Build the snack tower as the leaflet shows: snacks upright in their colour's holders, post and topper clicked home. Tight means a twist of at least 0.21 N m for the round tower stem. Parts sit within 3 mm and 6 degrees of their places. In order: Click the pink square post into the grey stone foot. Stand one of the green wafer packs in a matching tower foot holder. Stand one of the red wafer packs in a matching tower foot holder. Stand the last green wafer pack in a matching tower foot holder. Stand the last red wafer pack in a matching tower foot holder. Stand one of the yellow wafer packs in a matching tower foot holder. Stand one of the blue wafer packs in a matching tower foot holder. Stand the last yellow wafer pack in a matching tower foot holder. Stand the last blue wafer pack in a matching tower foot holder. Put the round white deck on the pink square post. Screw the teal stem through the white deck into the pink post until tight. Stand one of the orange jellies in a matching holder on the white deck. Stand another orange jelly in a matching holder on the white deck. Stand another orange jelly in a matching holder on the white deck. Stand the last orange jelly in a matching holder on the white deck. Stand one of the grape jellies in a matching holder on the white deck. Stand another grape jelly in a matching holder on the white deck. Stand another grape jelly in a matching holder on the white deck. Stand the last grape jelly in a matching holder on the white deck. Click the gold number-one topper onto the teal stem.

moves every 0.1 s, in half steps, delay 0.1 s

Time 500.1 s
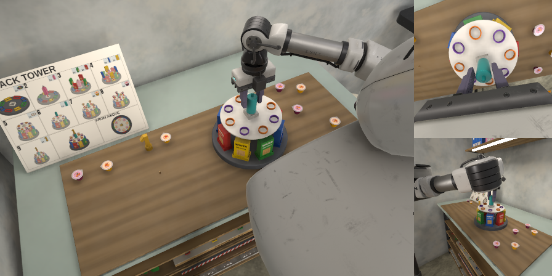C553 R528676416500600500588500548039e610631384

R500500500500390500500e500492498
R500500500500390500500
R500500500500390500500e500508502
R500500500500392500500e501490496
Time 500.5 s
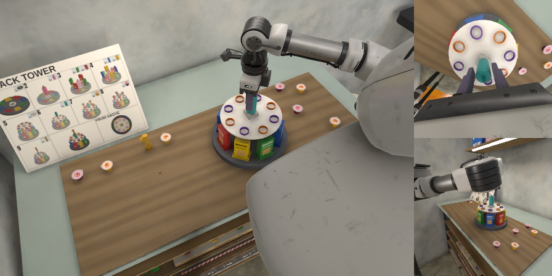C553 R527676416500600500523500597039e610632384

R500500500500392500500
R500500500500390500500
R500500502500390500500e502494498
R500500500500390500500
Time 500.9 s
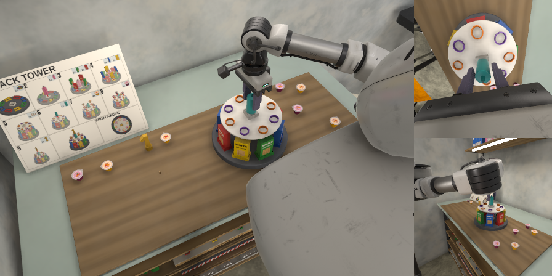C553 R527677416500600500444500583039e610633385

R500498498500390500500e500508502
R500500500498390500500e500492498
R500500502500394500500
R500500500500414500500e500506502
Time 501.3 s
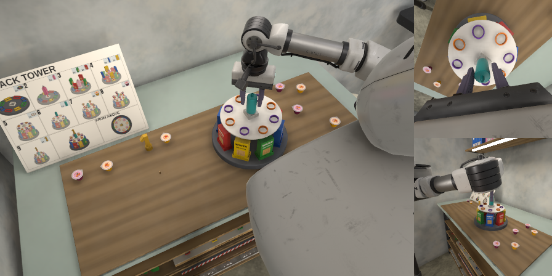C553 R528676416500600500401500515039e610632384

R500500500500438500500
R500500500500468500500
R500500500500490500500
R500500500
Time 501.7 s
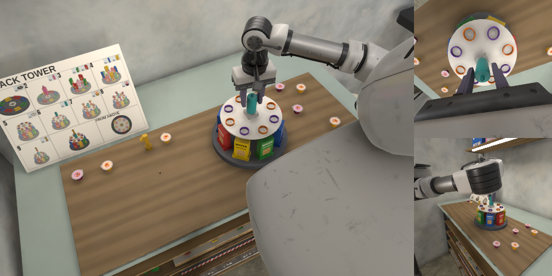C553 R528676416500600500403500477039e611633385

R500500500500500500485
hold
hold
hold
hold
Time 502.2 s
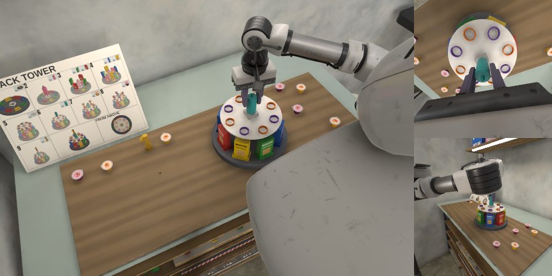C553 R528676416500600500403500477029e611633385

hold
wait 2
R500500500500522500490
R500500500500550500500
R498500500500578500500
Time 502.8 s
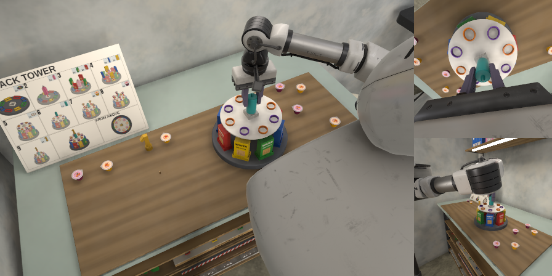C553 R528676416500600500401500483029e611633384

R498500498500598500500
R498500498500608500500
R498500500500610500500
R498500500500610500500
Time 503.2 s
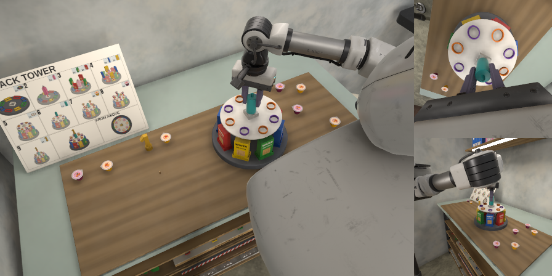C553 R528676416500600500413500549029e611627383

R498500500500608500500
R498500500500608500500
R498500500500610500500e497482494
R498500500500610500500e500500500
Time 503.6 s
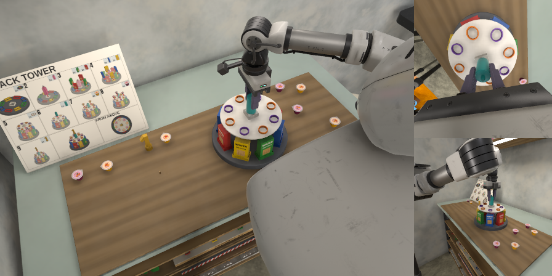C553 R528676416500600500477500597029e610619380

R498500500500610500500e496496501
R498500500500610500500e500502502
R498500500500610500500
R498500500500610500500e500504502
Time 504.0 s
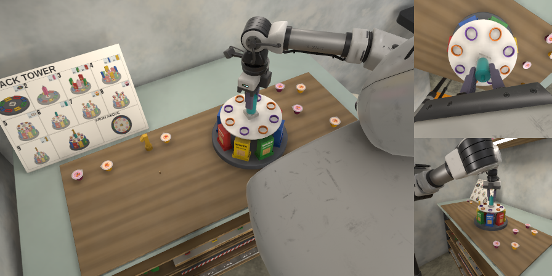C553 R528676416501600500557500583029e610619380

R498500500500610502500e500508502
R498500500500608502500e498506502
R498500500500608500500e500500500
R498500500500610500500e500496498
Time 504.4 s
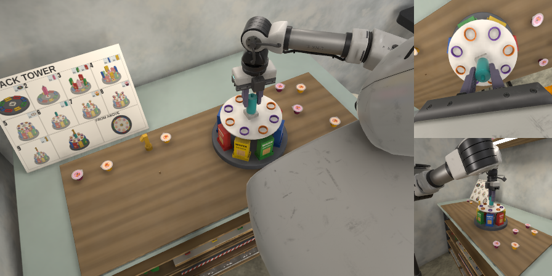C553 R528676416500600500599500514029e610619380

R498500500500610502500e502504500
R498500500500610500500e500498500
R498500500500610500500e501508504
R498500500500610500500
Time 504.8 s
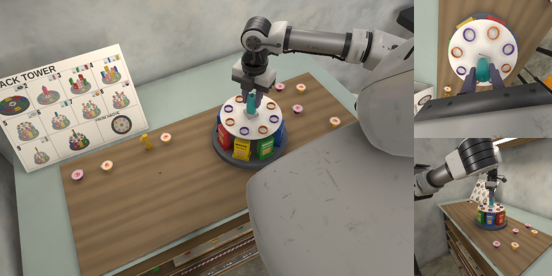C553 R528676416500600500578499437029e610619380

R500500500500606500500e497480492
R500500500500586500500
R500500500500562500500
R500500500500534500500
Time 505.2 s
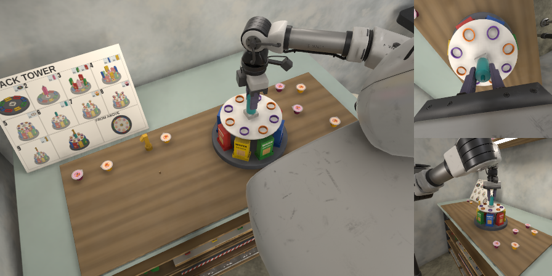C553 R528676416500600500513500401029e610616379

hold
hold
R500500500500500500510
hold
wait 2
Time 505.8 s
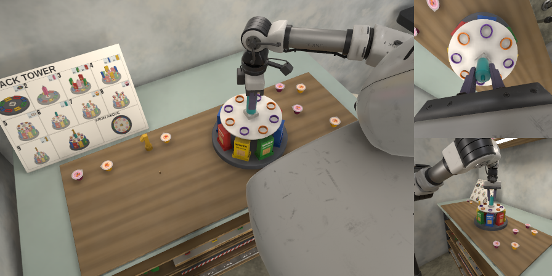C553 R528676416500600500498500400029e609614378

hold
hold
R500500500500496500500
R500500500500476500500
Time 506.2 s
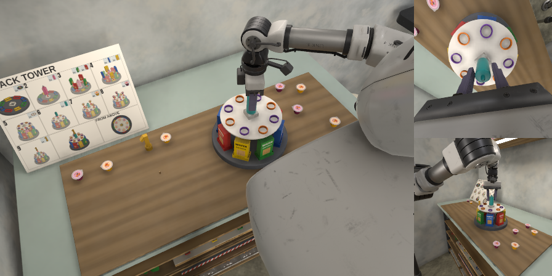C553 R528676416500600500498500400039e609614378

R500500500500452500500
R500500500500424500500
R498500500500402500500
R500500500500394500500
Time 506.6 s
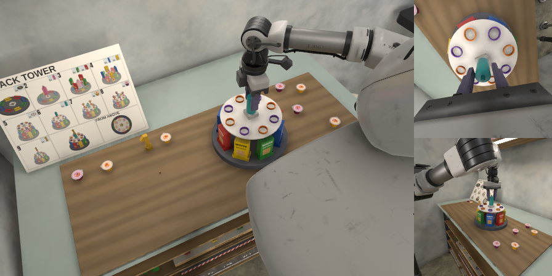C553 R528676416500600500532500405039e610617379

R500500500500392500500e506542513
R500500500500390500500
R500500500500390500500
R500500500500390500500
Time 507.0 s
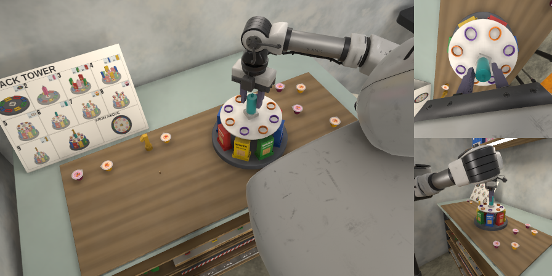C553 R528676416500600500591500459039e610626382

R500500500500392500500
R500500500500392500500
R500500500500390500500e500500500
R500500500500390500500
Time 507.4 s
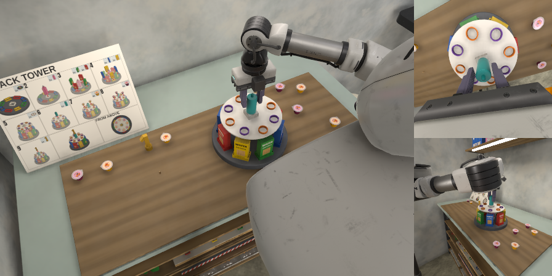C553 R528676416500600500592500539039e610632385

R500500500500392500500e502502500
R500500500500392502500e501490496
R500500500500390500500
R500500500500390500500e500508502
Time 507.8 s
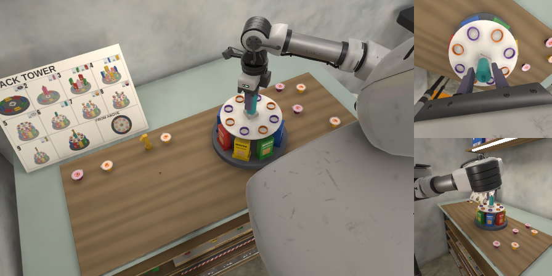C553 R528676416500600500534500594039e610631384

R500500500500390500500e500494498
R500500500500392500500
R500500500500392500500e500506502
R500500502500390500500e501488496
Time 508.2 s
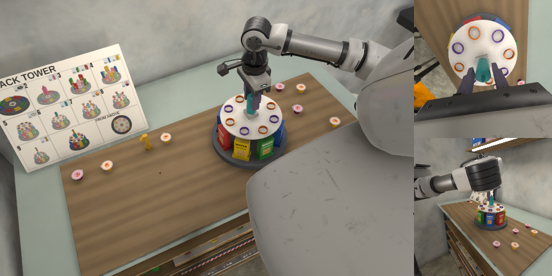C553 R528676416500600500454500589039e610632384

R500500500500390500500
R500500500500390500500e500508502
R500500500500394500500e500492498
R500500500500414500500
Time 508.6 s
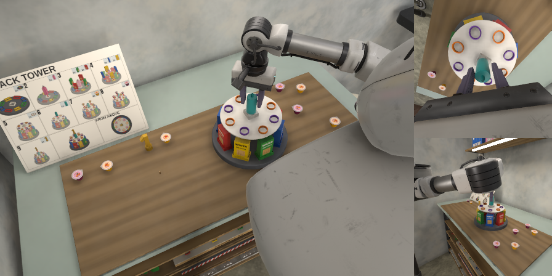C553 R528676416500600500403500525039e611632384

R500500500500438500500
R500500500500468500500
R500500500500490500500
hold
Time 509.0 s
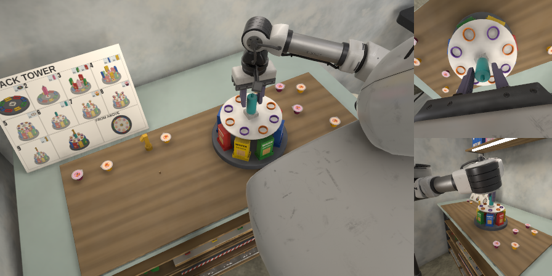C553 R528676416500600500403500478039e611633384

R500500500500500500485
hold
hold
hold
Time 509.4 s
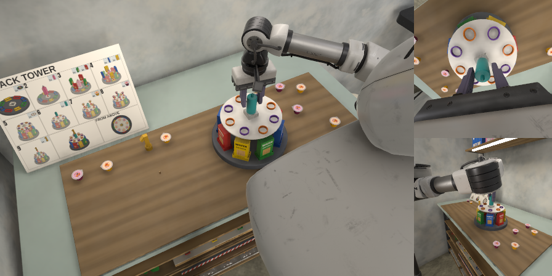C553 R528676416500600500403500477032e611633384

hold
hold
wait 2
R498500500500524500490
R498500500500550500500
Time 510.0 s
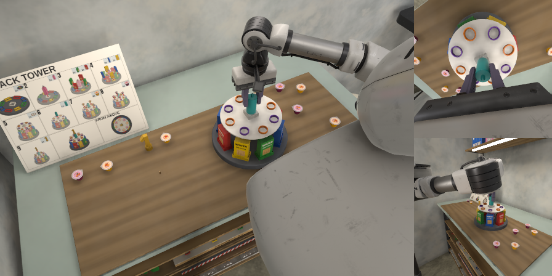C553 R528676416500600501402500479029e611633384

R498500500500578500500e501472492
R498500500500598500500
R498500500500608500500
R498500500500610500500
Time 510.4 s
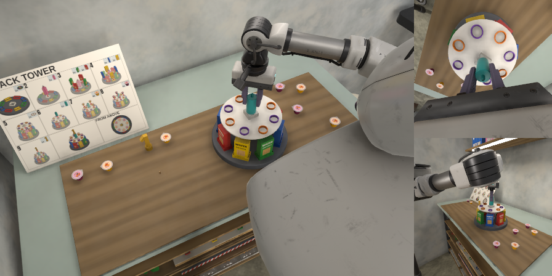C553 R528676416500600501408500540029e611627383

R498500500500610500500
R498500500500610500500
R498500500500610502500e499480492
R498500500500610502500e500496498
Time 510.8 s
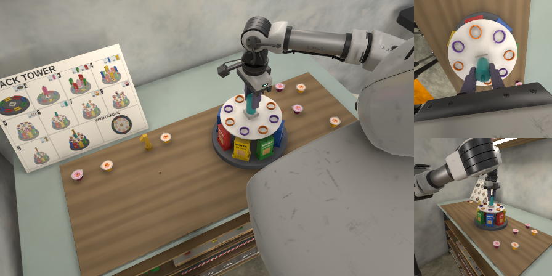C553 R528676416501600500467500595029e610620380

R498500500500610500500e500494498
R498500500500610502500e500506502
R498500500500610502500
R498500500500610500500e500504502
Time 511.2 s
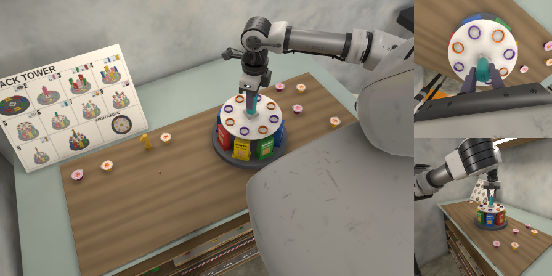C553 R528676416501600500547500588029e610619380

R498500500500610500500e500506502
R498500500500610500500e500494498
R498500500500610500500e500500500
R498500500500610500500
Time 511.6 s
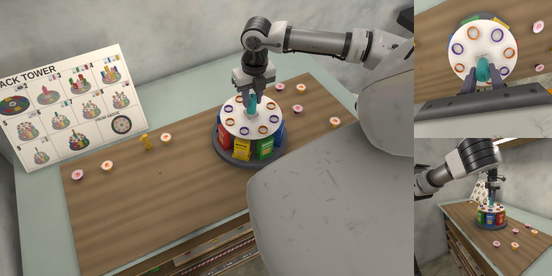C553 R528676416500600500597500524029e610618380

R498500500500610500500e500504502
R498500500500610500500e502504502
R498500500500610500500e500504502
R498500500500610500500e500500500
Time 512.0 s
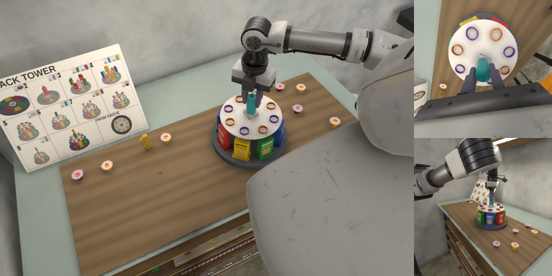C553 R528676416500600500583500445029e610618380

R498500500500608500500
R498500500500606500500e493470491
R500500500500588500500
R500500500500562500500e497492496
